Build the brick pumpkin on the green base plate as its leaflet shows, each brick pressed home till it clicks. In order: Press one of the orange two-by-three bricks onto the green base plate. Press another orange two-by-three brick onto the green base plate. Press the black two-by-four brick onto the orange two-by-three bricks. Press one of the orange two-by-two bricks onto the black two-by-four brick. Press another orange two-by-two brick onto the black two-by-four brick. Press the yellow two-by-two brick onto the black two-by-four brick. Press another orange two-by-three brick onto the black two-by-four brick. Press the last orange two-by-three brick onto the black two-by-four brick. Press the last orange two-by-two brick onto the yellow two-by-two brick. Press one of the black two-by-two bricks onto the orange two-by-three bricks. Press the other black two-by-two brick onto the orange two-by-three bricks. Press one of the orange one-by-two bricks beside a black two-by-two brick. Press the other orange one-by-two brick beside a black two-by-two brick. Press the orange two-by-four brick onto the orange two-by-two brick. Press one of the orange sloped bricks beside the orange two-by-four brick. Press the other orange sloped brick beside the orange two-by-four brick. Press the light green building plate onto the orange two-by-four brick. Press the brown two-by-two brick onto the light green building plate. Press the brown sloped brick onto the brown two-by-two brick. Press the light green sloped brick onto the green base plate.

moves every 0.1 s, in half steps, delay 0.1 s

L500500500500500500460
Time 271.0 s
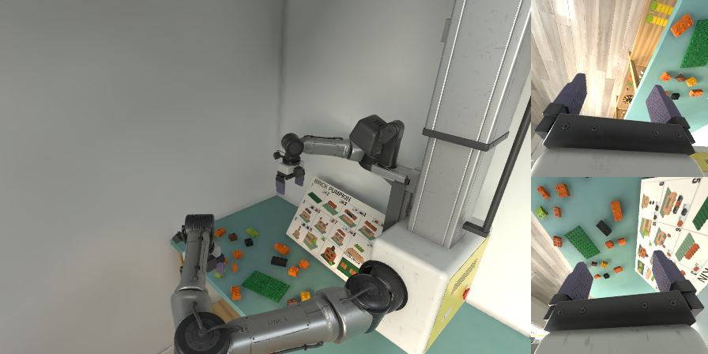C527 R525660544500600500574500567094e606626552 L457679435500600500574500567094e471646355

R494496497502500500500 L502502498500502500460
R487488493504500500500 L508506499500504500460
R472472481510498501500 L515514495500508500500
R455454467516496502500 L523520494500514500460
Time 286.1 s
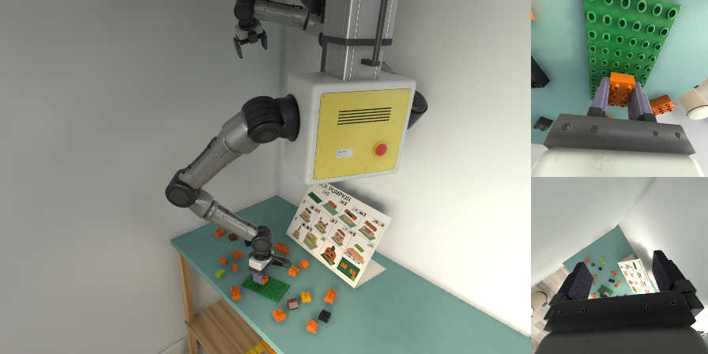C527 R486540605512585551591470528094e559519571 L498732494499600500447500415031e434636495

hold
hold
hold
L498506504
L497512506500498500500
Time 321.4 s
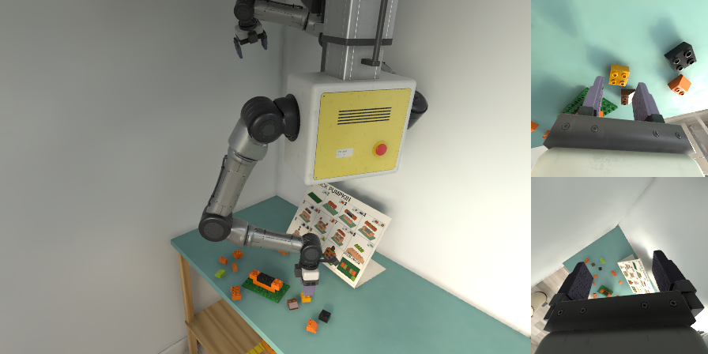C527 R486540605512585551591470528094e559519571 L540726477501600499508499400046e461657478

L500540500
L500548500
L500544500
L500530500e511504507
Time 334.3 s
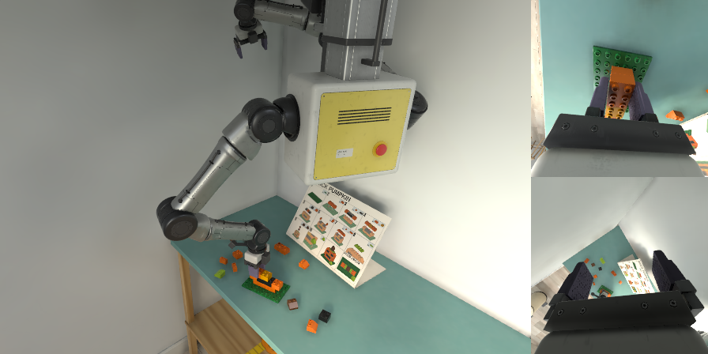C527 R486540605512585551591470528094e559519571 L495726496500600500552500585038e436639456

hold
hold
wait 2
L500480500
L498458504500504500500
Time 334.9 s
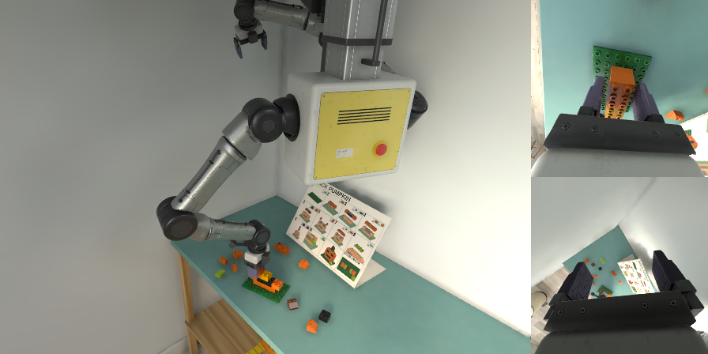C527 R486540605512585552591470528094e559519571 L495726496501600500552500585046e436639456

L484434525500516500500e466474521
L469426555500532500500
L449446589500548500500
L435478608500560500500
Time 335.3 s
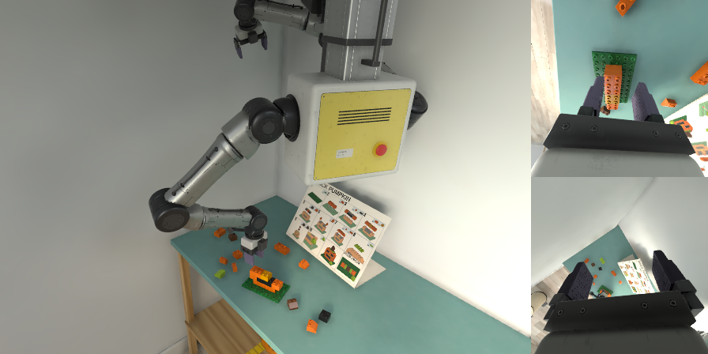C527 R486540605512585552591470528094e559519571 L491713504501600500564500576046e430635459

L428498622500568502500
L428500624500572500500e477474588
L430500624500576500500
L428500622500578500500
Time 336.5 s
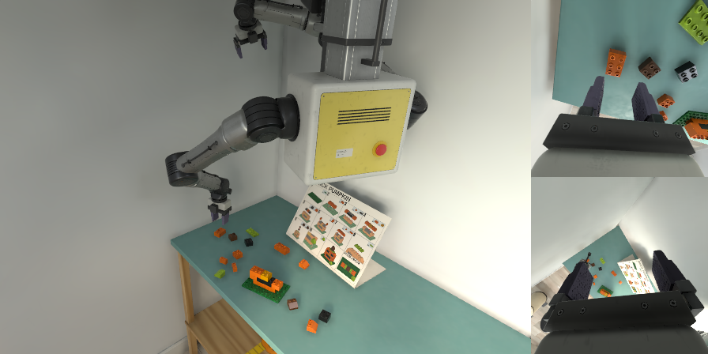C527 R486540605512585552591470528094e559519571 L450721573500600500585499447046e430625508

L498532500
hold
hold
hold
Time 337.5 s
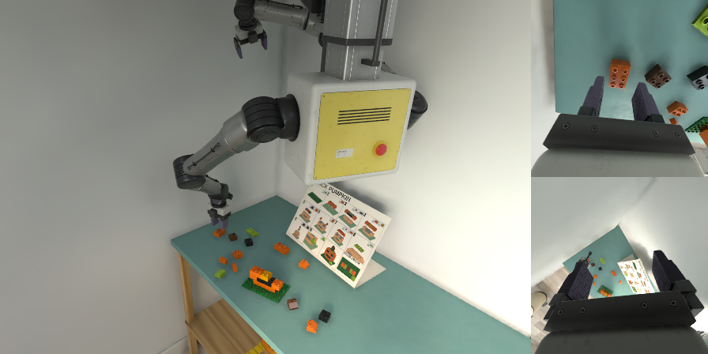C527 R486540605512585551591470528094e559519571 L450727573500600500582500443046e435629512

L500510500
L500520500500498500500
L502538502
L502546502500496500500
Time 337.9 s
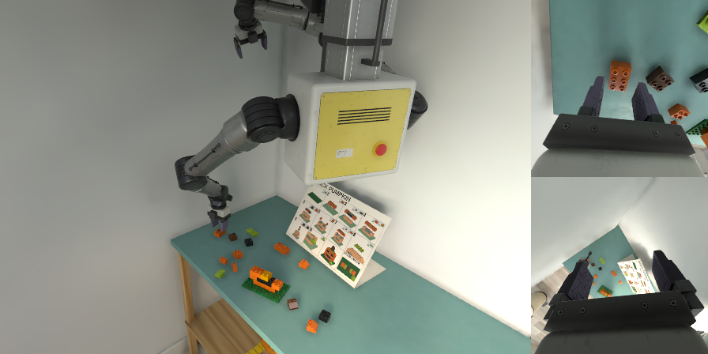C527 R486540605512585551591470528094e559519571 L450730573500600500583500444046e436630512

L502544500
L500530500
L498514502
hold
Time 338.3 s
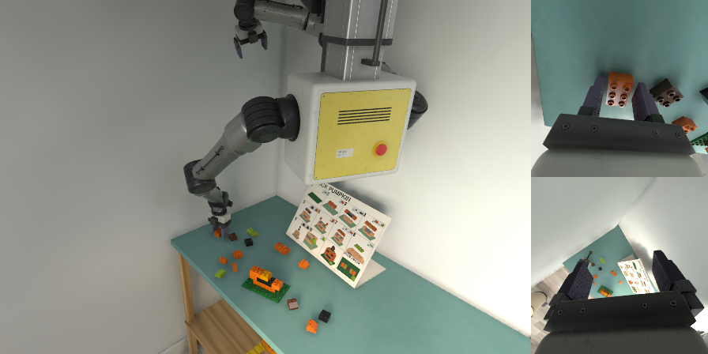C527 R486540605512585551591470528094e559519571 L450737574500600499584499445046e443635515

hold
L500500498500500502460
L500500500500500502460
L500500500500500500460
hold
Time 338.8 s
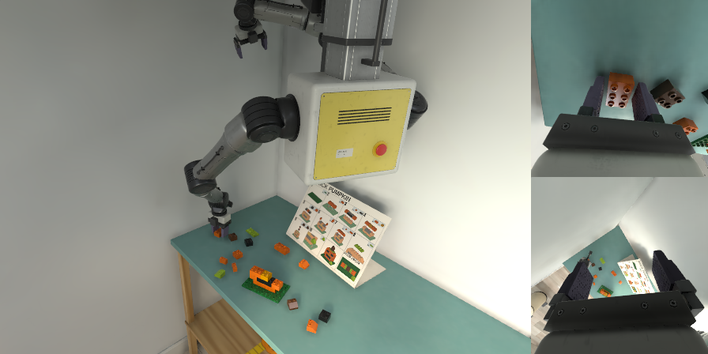C527 R486540605512585552591470528094e559519571 L450738573499600500583500445046e444635515

L500500500
L500500500500500500464
hold
hold
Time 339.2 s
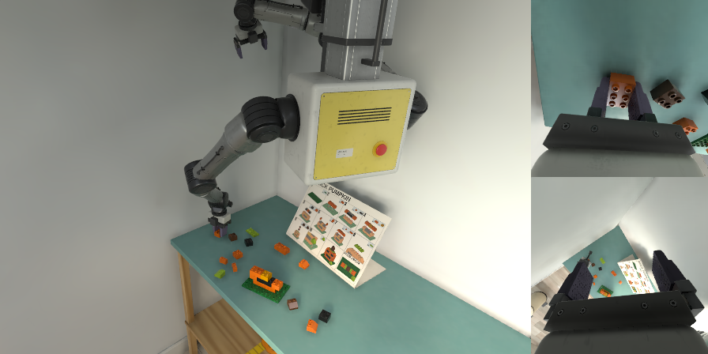C527 R486540605512585551591470528094e559519571 L450738574500600500583500445031e444635515

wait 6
L500500502
hold
hold
hold
L500482498500502500500
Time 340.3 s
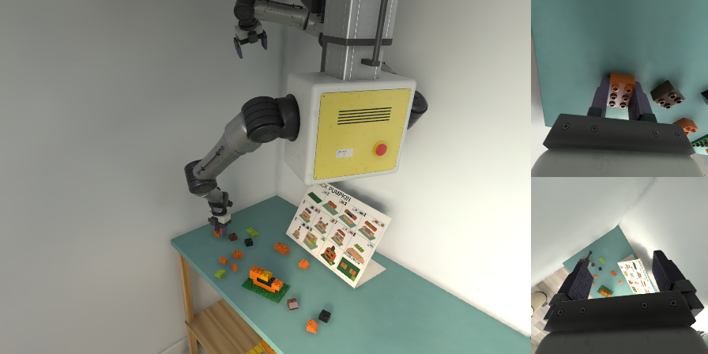C527 R486540605512585552591470528094e559519571 L450738574500600500583500445031e444635515

L505462494500506500500
L521446470500518500500
L542442440500528500500e434462451
L563456410500540500500e439468444
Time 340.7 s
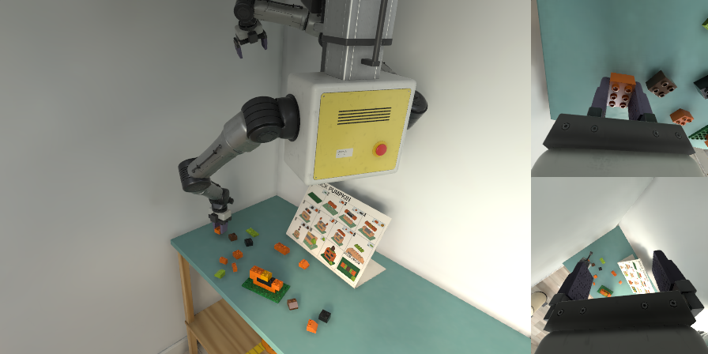C527 R486540605512585552591470528094e559519571 L451731572500600500580500440031e437632511

L575472395500548498500e455480445
L581482387498554498500e471490451
L581482387498558500500e478492458
L579482389498560500500e485496466
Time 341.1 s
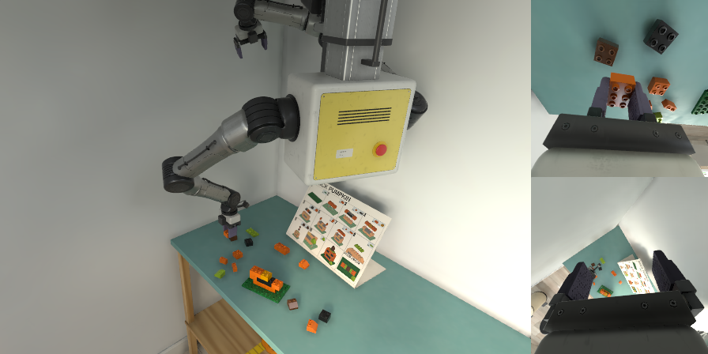C527 R486540605512585551591470528094e559519571 L466724552500600500557500418031e427627501

L581484389498564500500
L579482389498564500500
L579482391500564500500
L579482389500562498500
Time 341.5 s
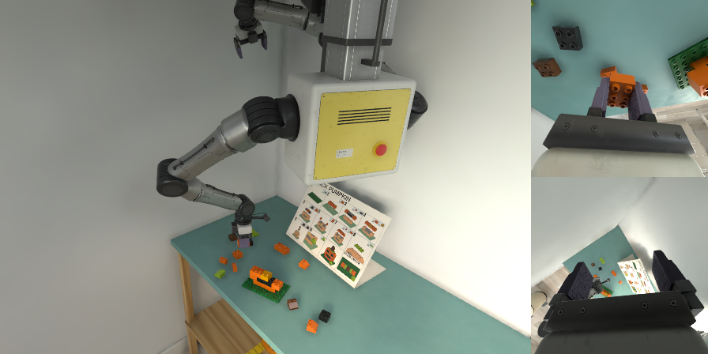C527 R486540605512585551591470528094e559519571 L482720529499600500516500401031e425627494

L579482389500560498500
L579482391498556500500e523528492
L579484393498552500500e530534497
L579484395500544500500e537540494
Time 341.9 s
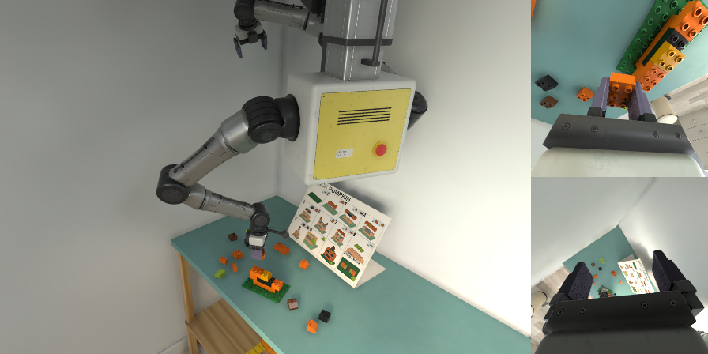C527 R486540605512585551591470528094e559519571 L497716507500600500474500403031e428631490

L570488402500536500500
L549504430500522500500
L526522464500512500500
L507526489
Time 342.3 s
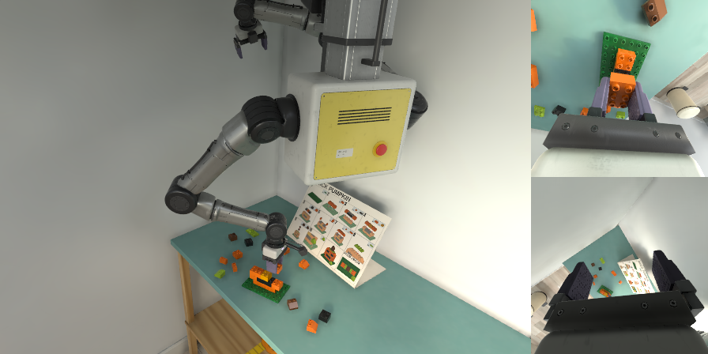C527 R486540605512585551591470528094e559519571 L511714488500600500450500413031e435639488

L500520498
L500512500
L500508500
hold
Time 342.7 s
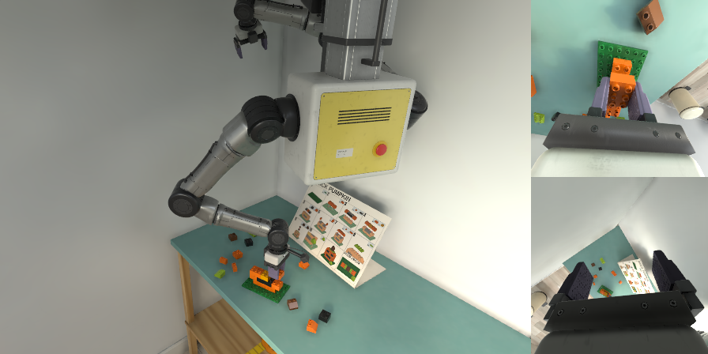C527 R486540605512585551591470528094e559519571 L512718486500600500448500414031e437641488

hold
hold
L500506500
L498514498
L498520498
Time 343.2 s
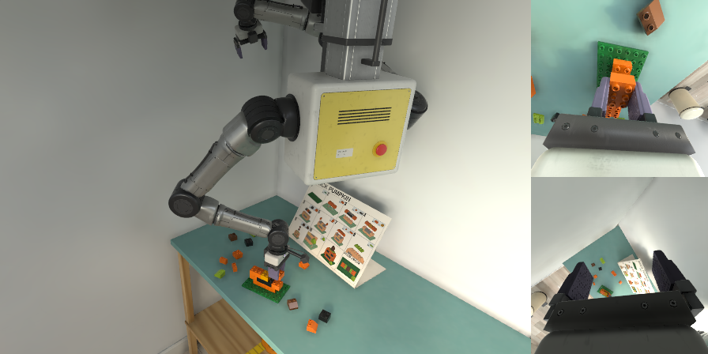C527 R486540605512585552591470528094e559519571 L512719486500600500448500414031e437641488

L498520500
L498520502
L498520502
L498518500
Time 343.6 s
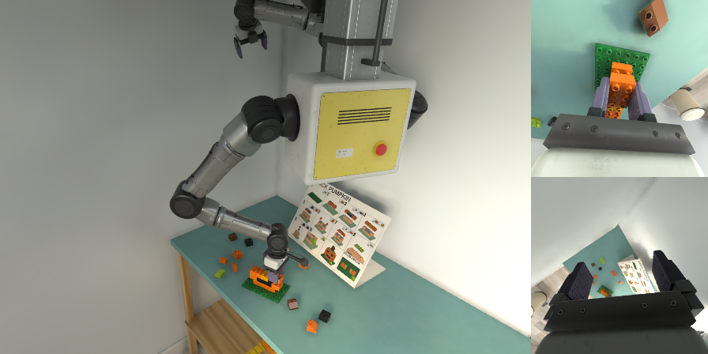C527 R486540605512585551591470528094e559519571 L512723486500600500448500414031e438642488

L498516500
L500514500
L500518500
hold
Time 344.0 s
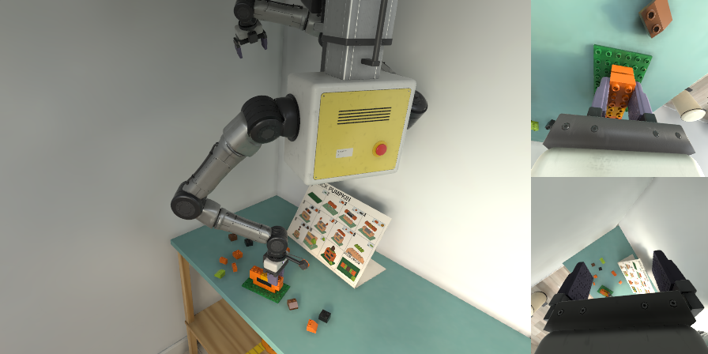C527 R486540605512585552591470528094e559519571 L512726486500600500448500414031e439642487

hold
L500506500500500500512
L500500500500500500515
hold
hold
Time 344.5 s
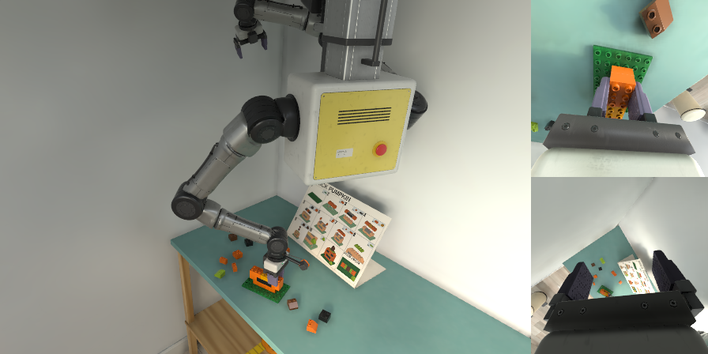C527 R486540605512585551591470528094e559519571 L512726486500600500448500414031e439643487

hold
L500500500
hold
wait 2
L500482500
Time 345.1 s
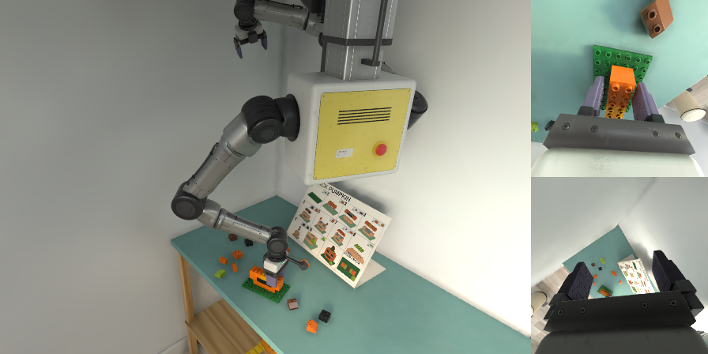C527 R486540605512585552591470528094e559519571 L512726486500600500448500414046e439643487

L498464502
L489436513500504500500e473474513
L477424530500508500500e461462524
L454444560500514500500e455448534
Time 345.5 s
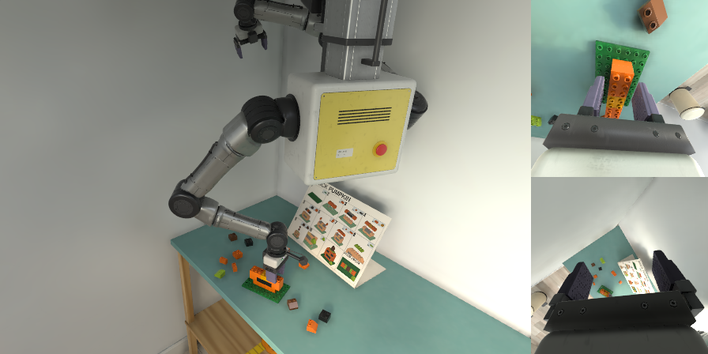C527 R486540605512585551591470528094e559519571 L511719487500600500448500415046e436640488

L432478584500516500500e452438540
L420496601500518500500
L417500604500520500500
L420500603500522500500
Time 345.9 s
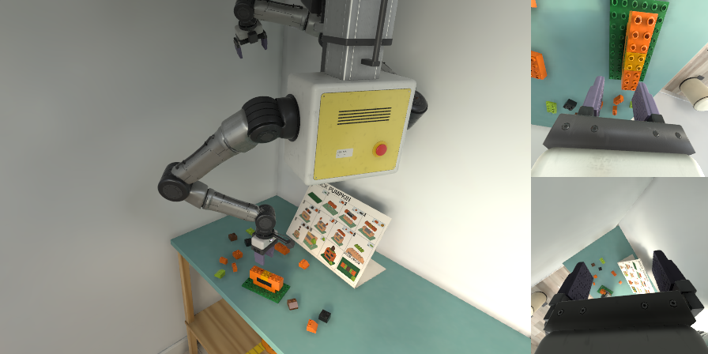C527 R486540605512585552591470528094e559519571 L499712502500600500439500421046e427628496

L418500601500522500500
L420502603500520500500
L422510597500518500500
L440540577500516500500
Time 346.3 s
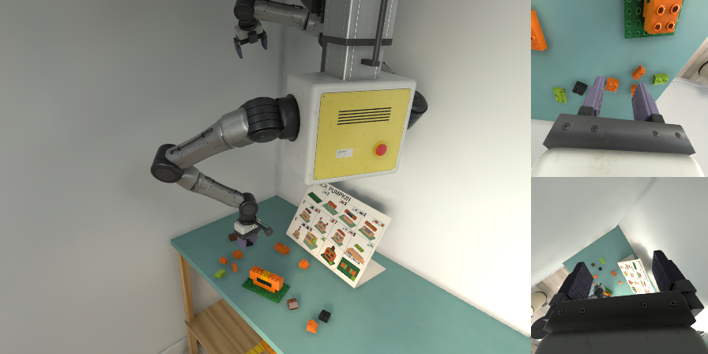C527 R486540605512585552591470528094e559519571 L482712523500600500428500431046e421616504

L461570548500512500500
L484572523500508500500
L495552506
L498526500
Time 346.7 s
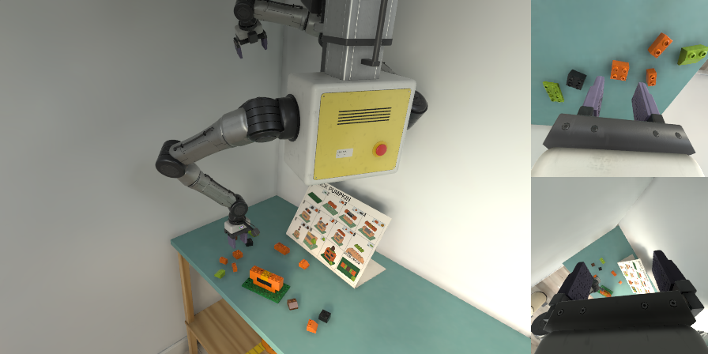C527 R486540605512585552591470528094e559519571 L474723535500600500422500438046e424617510

hold
hold
hold
L500510498
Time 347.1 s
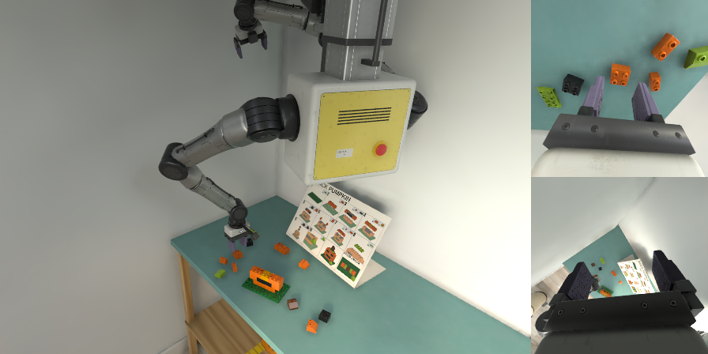C527 R486540605512585552591470528094e559519571 L473727535500600500421500438046e426619510

L500522498
L502538500500498500500
L500548500
L500544500e525524512
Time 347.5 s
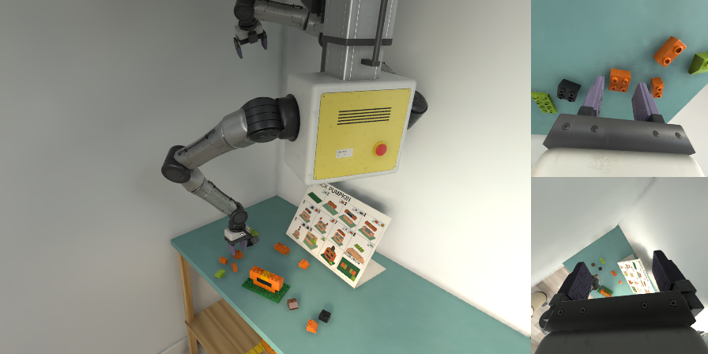C527 R486540605512585551591470528094e559519571 L473732535500600500422500438046e428621510

L500530500e517514510
L500514502
hold
hold
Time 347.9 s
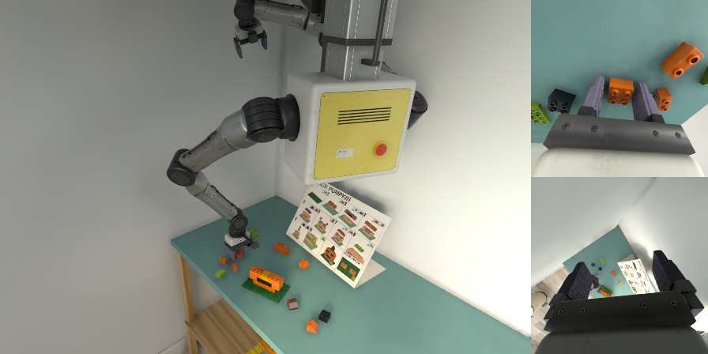C527 R486540605512585552591470528094e559519571 L473738535500600500422500437046e431625512

L500498500500500500460
L500500500500500500460
L500500500500500500460
hold
L500500500500500500460
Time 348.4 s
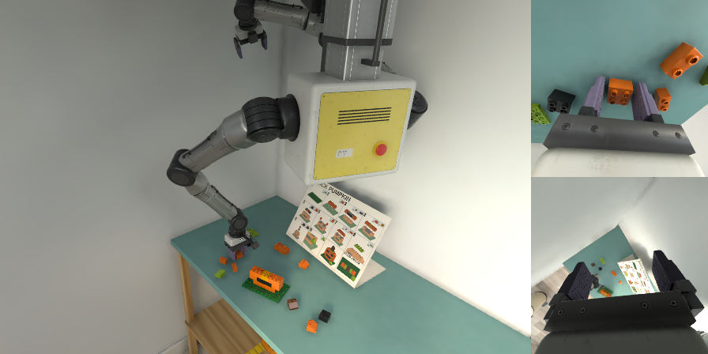C527 R486540605512585551591470528094e559519571 L473738535500600500422500437040e431625512

L500500500500500500465
hold
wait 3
L500480500500498500500
L505460494500496500500
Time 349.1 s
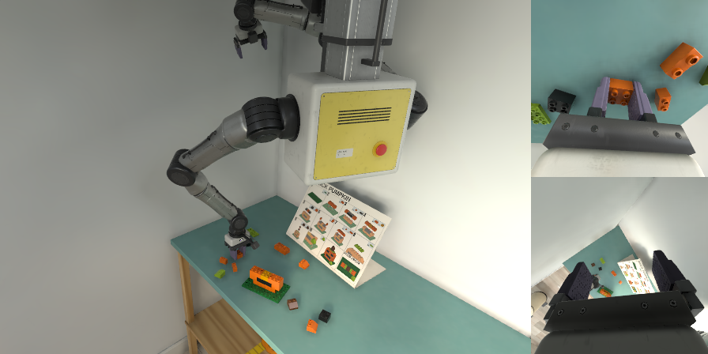C527 R486540605512585551591470528094e559519571 L473738535500600500422500437031e431625512

L519440470500490500500
L542432438500484500500
L563440408498480500500
L575452395500476500500
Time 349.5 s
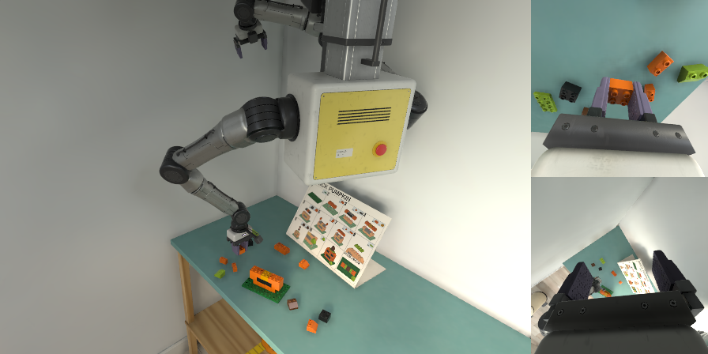C527 R486540605512585552591470528094e559519571 L477727529500600500426500433031e426621507

L579460389500474500500
L579462387500472500500
L577464391498476500500e517540449
L572468401500480500500e522540458
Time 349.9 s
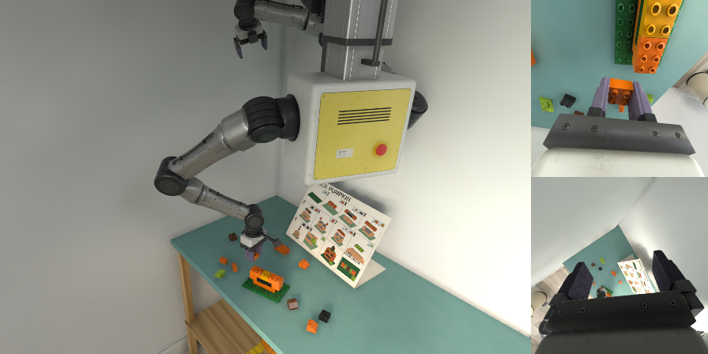C527 R486540605512585551591470528094e559519571 L492717507500600500439500421031e425626495

L551490429500486500500
L528514459
L510524485
L502520496
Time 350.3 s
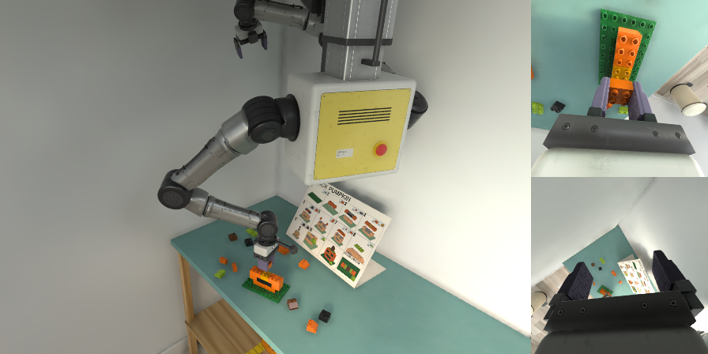C527 R486540605512585551591470528094e559519571 L503715491500600500448500415031e430634488

L500512500
L500508500
hold
hold
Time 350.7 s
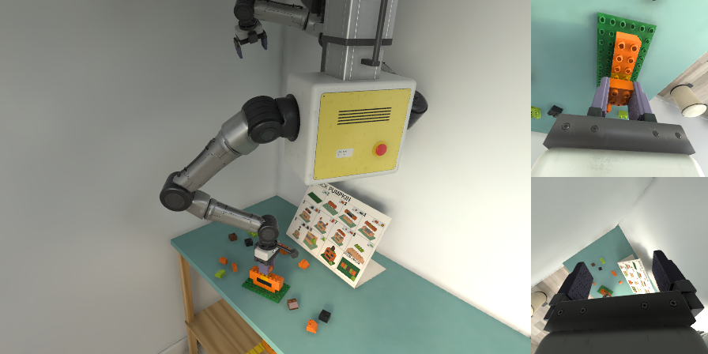C527 R486540605512585551591470528094e559519571 L504718491500600500448500415031e431635488

hold
L500508500
L500514500500498500500
L500516500
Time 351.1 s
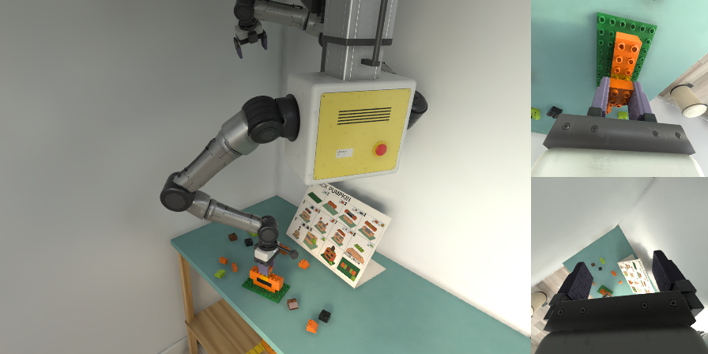C527 R486540605512585552591470528094e559519571 L503719491500600500448500415031e431635488

L500514500
L498514500
L500514500
L500514500
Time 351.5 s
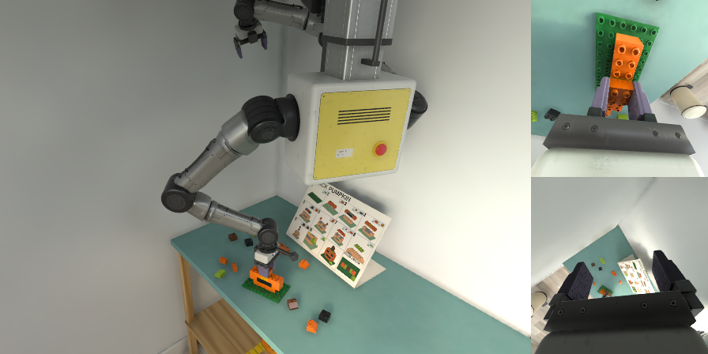C527 R486540605512585552591470528094e559519571 L504721491500600500448500414031e432636488

hold
hold
L500504500500500500511
L500500500500500500515
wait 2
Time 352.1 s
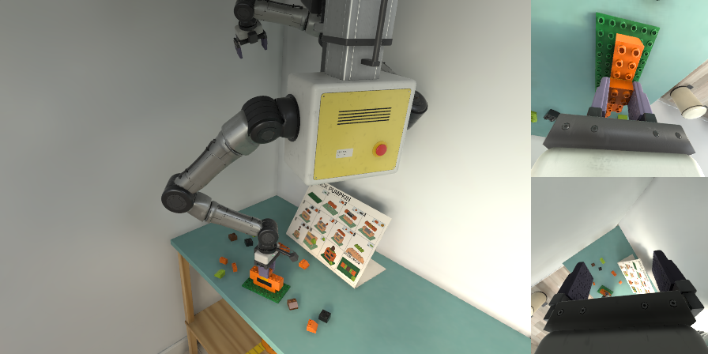C527 R486540605512585551591470528094e559519571 L504722491500600500448500414032e432636487

hold
hold
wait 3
L500484500
L504466496
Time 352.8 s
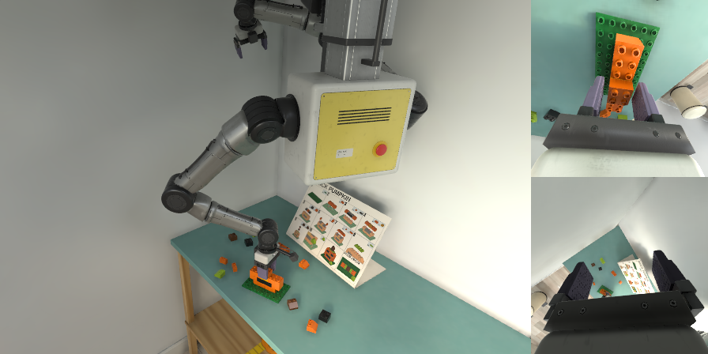C527 R486540605512585552591470528094e559519571 L504722491500600500448500414046e432636487

L524456482
L550460465500502500500
L580484445
L595510433500502500500e575566489
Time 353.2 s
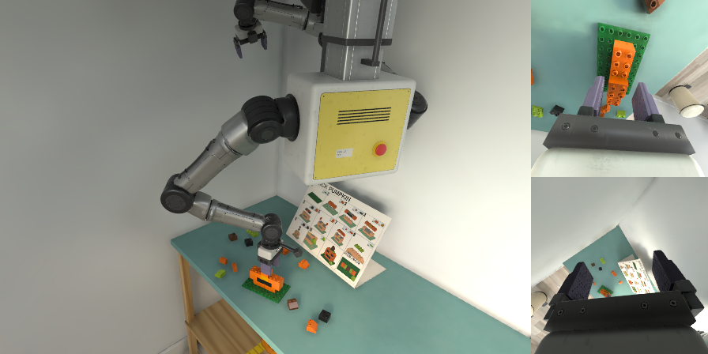C527 R486540605512585552591470528094e559519571 L508714488500600500448500415046e433637486

L604524426500502500500
L606524426500504500500
L604524426
L603524428500502500500
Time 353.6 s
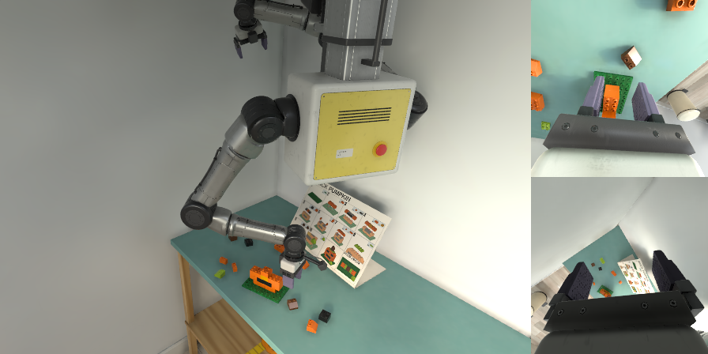C527 R486540605512585551591470528094e559519571 L528717473500600500446500416046e450651482

L599524429500502500500
L589526436
L561528456e566520480
L530530479
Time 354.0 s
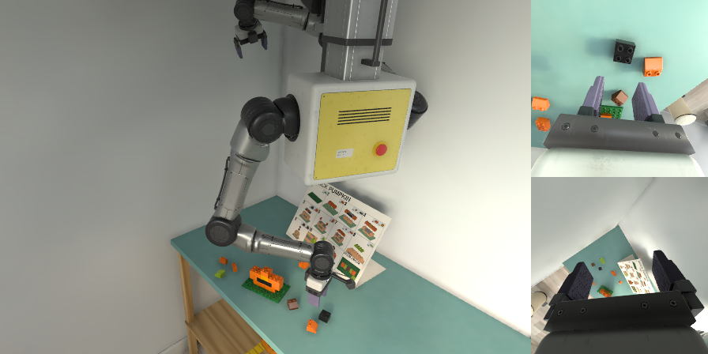C527 R486540605512585551591470528094e559519571 L548722459500600500445500416046e470660474

L509520495
hold
hold
hold
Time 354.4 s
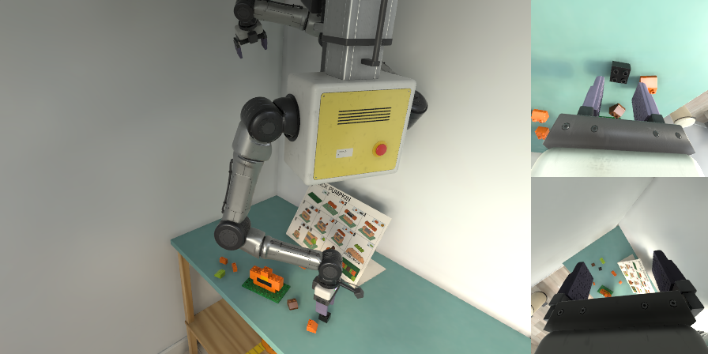C527 R486540605512585551591470528094e559519571 L553726456500600500445500416046e475661473

L498500502500502500500
hold
L500506500
L500516500
